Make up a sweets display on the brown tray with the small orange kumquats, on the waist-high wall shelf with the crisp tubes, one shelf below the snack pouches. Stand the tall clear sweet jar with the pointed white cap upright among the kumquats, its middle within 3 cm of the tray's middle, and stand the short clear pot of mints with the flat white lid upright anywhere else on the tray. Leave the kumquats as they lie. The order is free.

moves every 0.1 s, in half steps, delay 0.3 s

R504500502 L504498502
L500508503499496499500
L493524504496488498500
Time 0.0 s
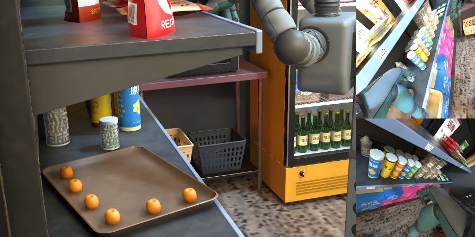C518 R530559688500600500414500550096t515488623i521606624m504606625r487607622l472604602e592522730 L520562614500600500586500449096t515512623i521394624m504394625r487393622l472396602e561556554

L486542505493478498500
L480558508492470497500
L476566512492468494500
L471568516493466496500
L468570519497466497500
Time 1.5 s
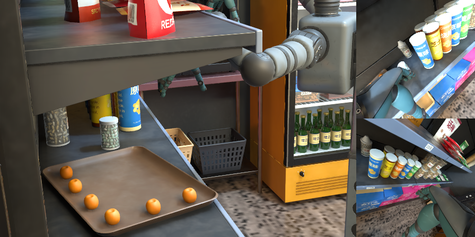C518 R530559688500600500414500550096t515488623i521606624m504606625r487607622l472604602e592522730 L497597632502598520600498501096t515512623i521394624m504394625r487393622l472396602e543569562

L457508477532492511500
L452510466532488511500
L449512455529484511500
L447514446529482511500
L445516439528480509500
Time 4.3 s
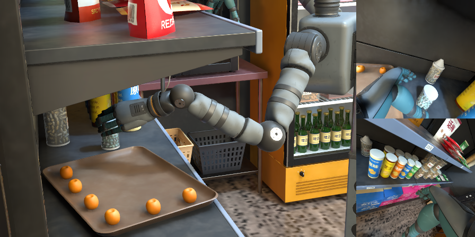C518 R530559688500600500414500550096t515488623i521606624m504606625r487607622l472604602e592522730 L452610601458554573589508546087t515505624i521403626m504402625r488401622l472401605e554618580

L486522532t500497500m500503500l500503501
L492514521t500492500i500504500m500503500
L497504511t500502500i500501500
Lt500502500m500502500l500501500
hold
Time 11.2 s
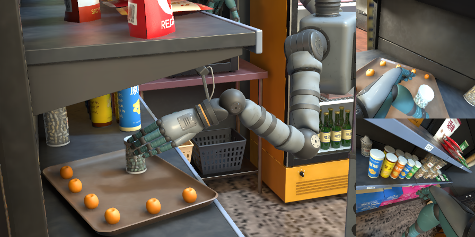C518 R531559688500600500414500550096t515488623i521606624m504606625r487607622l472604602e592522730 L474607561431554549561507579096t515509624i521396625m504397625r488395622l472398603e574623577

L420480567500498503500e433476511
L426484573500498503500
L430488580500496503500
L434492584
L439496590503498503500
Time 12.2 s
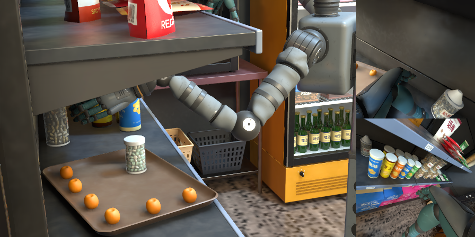C518 R530559688500600500414500550096t515488623i521606624m504606625r487607622l472604602e592522730 L430598602427551545556507582094t515509624i521402627m504397625r488396622l472398603e535613595

L492498521
hold
hold
hold
hold
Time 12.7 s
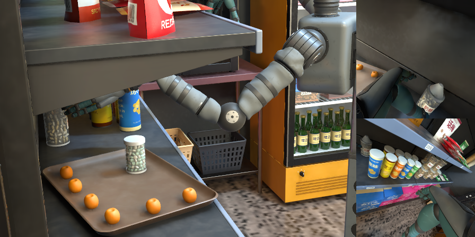C518 R530559688500600500414500550096t515488623i521606624m504606625r487607622l472604602e592522729 L424599615426550545555508583094t515509624i521402627m504397625r488396622l472398603e531611603

hold
L487510509501496501500t500494501i500499499m500506501r500504500l500501501
L467524523501494501500i500499499
L449534534500494500500t500495500m500505500r500504500
L442540538500494500500r500503500l500503501
L446538537501494501500l500503502
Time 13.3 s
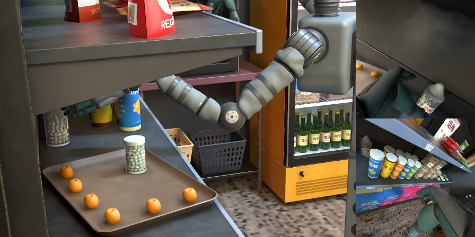C518 R530559688500600500414500550096t515488623i521606624m504606625r487607622l472604602e592522730 L421601616425550544554507584089t515506624i521404627m504400625r488399622l472398604e529610606

L455530531501494501500i501494498r500502500l500502501
L470520523500494500500t500495501m500501500l500501501
L483512516t500501500i500493498m500500501l500498499
L494506508t500501500i500496498m500500501l500501500
Li500497499m500499500
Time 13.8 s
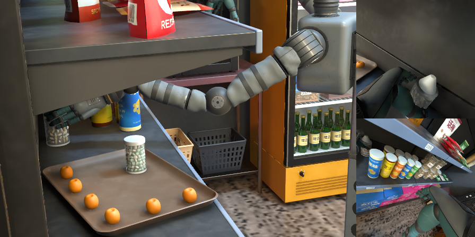C518 R530559688500600500414500550096t515488623i521606624m504606625r487607622l472604602e592522730 L407610624423550540550507586083t515503624i521405627m504403625r488402622l472401605e522602617

Li500498499
Lm500500499
Li500496498
Lt500498500i500493498m500501500
L507496499t500490501i500497499m500503500
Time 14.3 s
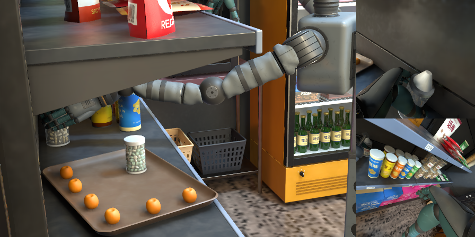C518 R530559688500600500413500550096t515488623i521606624m504606625r487607622l472604602e592522729 L404612626423550539548507587083t515502624i521405627m504403625r488403622l473406607e520597621

L509494497t501482501i500502500m500505500
Lt500503500i500499499m500499500
Lt500510499i501496498
Lt500513498i501494497
Lt500505499
Lt500495500i500497498m500506500r500505500l500507502
Lt500487500i500504499m500512500r500511500l500512502
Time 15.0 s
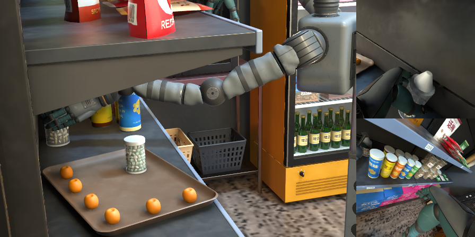C518 R530559688500600500414500550096t515488623i521606624m504606625r487607622l472604602e592522729 L404612626423550539548507587081t515501625i521406628m504404625r488403622l473406607e520597620

Lt500487500i500511500m500512500r500512500l499506501
Lt500489500i500513500m500511500r500511500l499501499
Lt499500500i500513500m500505500r500505500l500501499
Lt500495500i500500501m500501500l500501500
Lt501486500i500501501m500502500
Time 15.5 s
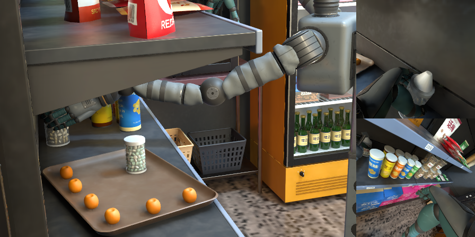C518 R530559688500600500414500550096t515488623i521606624m504606625r487607622l472604602e592522730 L404612626423550539548507587067t515493624i521408625m504414625r488413622l473417610e520597620

Lt501477498i500504500m500503499l500499500
Li500508500m500506499
Li499511499m500509498r500503500l500501500
Lm500511498l500502500
Lm500510499
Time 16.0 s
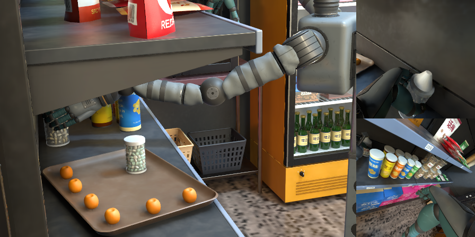C518 R530559688500600500414500550096t515488623i521606624m504606625r487607622l472604602e592522729 L404612626423550539548507587060t516489625i521413626m504414625r488417622l472416609e520597620

Lt500480497r500503499
L506490500
L506478500
L509460497
L513446493
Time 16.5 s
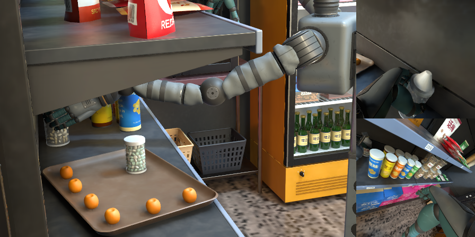C518 R530559688500600500414500550096t515488623i521606624m504606625r487607622l472604602e592522729 L404612626423550539548507587060t516490624i521415625m504415625r487419621l472418609e520597620

L513444491499500501500
L514454489
L512470492
Le497492491
hold
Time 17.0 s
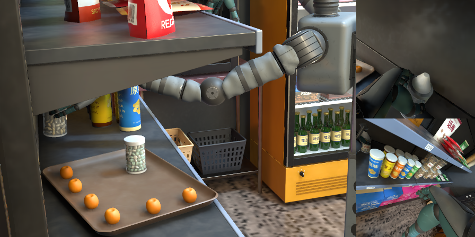C518 R530559688500600500414500550096t515488623i521606624m504606625r487607622l472604602e593522730 L406600624422550539548508587060t514489624i520415625m504415625r487420621l472418609e520597619

hold
hold
hold
hold
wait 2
L520498481
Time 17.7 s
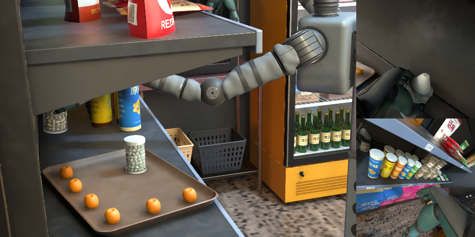C518 R530559688500600500414500550096t515488623i521606624m504606625r487607622l472604602e592521730 L406599623422550539548508587060t514489624i520415625m504415625r487420621l472418609e520597618

L537498454500498500500
L550498428499496501500
L561498416500494503500
L565500411500494500500
L564500413500496500500
L562500411500494500500
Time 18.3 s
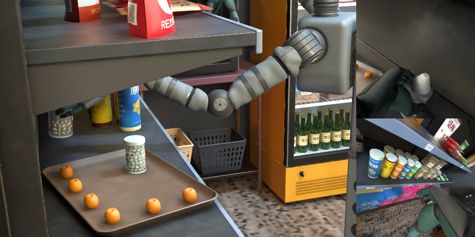C518 R530559688500600500413500550096t515488623i521606624m504606625r487607622l472604602e592521730 L415600609421549536546508589060t514489624i520415625m504415625r487420621l472418609e526607607

L564500410500494500500e546518438
L564500410500496500500e547514439
L564500410500494500500e547512448
L562502411500494500500
L562500411500494500500
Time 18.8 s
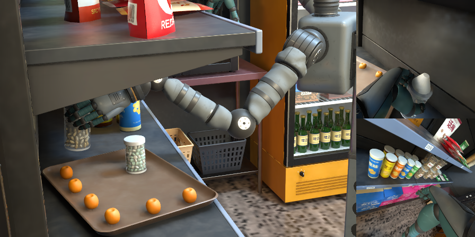C518 R530559688500600500414500550096t515488623i521606624m504606625r487607622l472604602e592521730 L430600587420550533542508590059t514489624i520415625m504415625r487420621l472418609e537613594

L564500413500494500500
L564502413500494500500
L561506416
L556508420500496500500e540500473
L549512429500494500500e536500480
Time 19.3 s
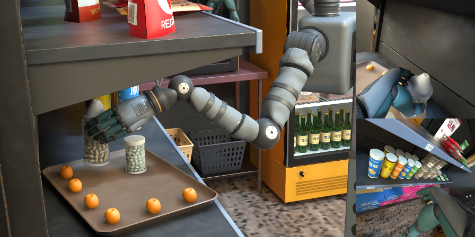C518 R530559688500600500414500550096t515488623i521606624m504606625r487607622l472604602e592522730 L449601559418550528537507593059t514489624i520415625m504415625r487420621l472418609e553617580

L541516442e529502487
L534524457500496500500e524506494
L524528470
L513524485
L507518496t502480498i501509500r500501501
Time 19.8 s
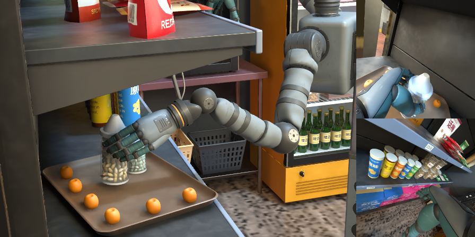C518 R530559688500600500413500550096t515488623i521606624m504606625r487607622l472604602e592522730 L460606541417550526533507594059t514489624i520415625m504415625r487420621l472418609e563618575

L504516502
hold
L503514500t497480497i500511499m500509498
hold
Lt497485499i499508500m499507499
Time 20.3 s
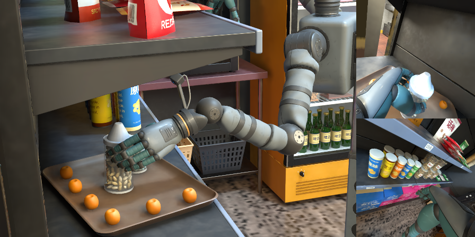C518 R530559688500600500414500550096t515488623i521606624m504606625r487607622l472604602e592522730 L462609539416549525533508594059t518489625i522414626m505415625r487420622l472418609e565619575

Lt499495500i500502500m500502500
L506512500t500501500i500499500m500499500r500499500
Li500499500m500499500r500498500l500498500
Lt499501500i499498500m500498500r500497500l500497500
Lt499502500i500498500m500498500r500497500l500497500
Lt499507500i500494500m500494500r500493500l500493500
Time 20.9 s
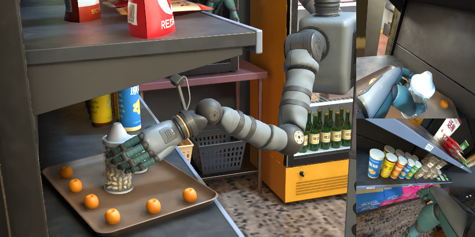C518 R530560688500600500413500550096t515488623i521606624m504606625r487607622l472604602e592522730 L462611538417549525533507594063t519491625i522412625m505413625r487419622l472417609e565619575

Lt498512500i500490500m499490500r500485500l500488497
L504496502t498516499i499489500m499486500r500485499l500486495
L514494498t498512499r500488499l500490495
L527490494i499496500m500495500r500492500
L546484490r500496500
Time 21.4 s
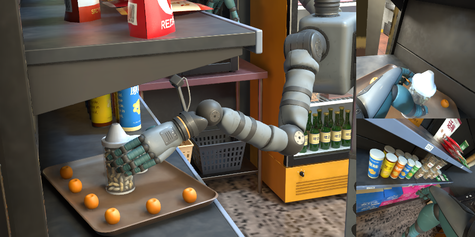C518 R530559688500600500413500550096t515488623i521606624m504606625r487607622l472604602e592522730 L462611539417550525533507594081t517500625i522403626m504405625r487407622l472406607e565620576

L561478484t499500500
L574474480
L583472477
L584472476
L578474478
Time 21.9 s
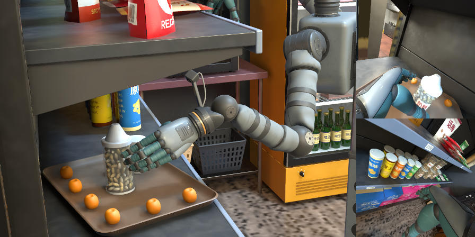C518 R530559688500600500414500550096t515488623i521606624m504606625r487607622l472604602e592522730 L473607535417550525533507594096t515509624i521399626m504397625r487397621l473401605e571620575

L561480484e538494494
L543486490e527494494
L523490495
hold
hold
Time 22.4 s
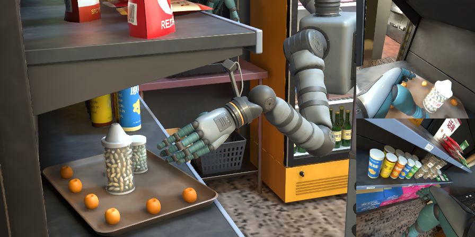C518 R530559688500600500414500550096t515488623i521606624m504606625r487607622l472604602e592522730 L493600529417549525533507594096t515509624i521399626m504397625r487397621l473401605e585620573

hold
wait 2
L501500501
hold
hold
L503500500
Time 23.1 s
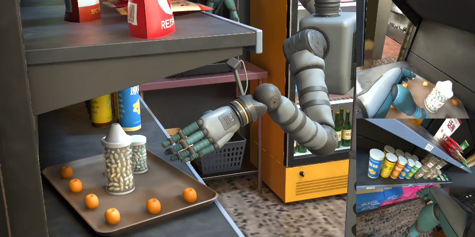C518 R530559688500600500414500550096t515488623i521606624m504606625r487607622l472604602e592522730 L494600529417550525533507594096t515509624i521399626m504397625r487397621l473401605e585619572

hold
L503498500
hold
hold
hold
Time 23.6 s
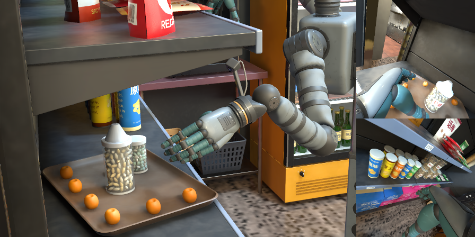C518 R530559688500600500414500550096t515488623i521606624m504606625r487607622l472604602e592522730 L494600529417550525533507594096t515509624i521399626m504397625r487397621l473401605e585620572

hold
hold
hold
hold
hold
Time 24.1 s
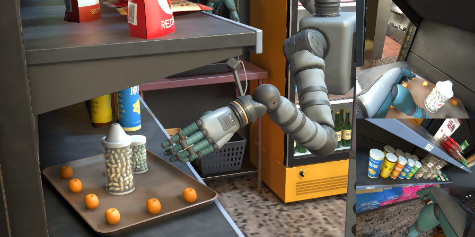C518 R530559688500600500414500550096t515488623i521606624m504606625r487607622l472604602e592522730 L494600529417550525533507594096t515509624i521399626m504397625r487397621l473401605e585619572

done
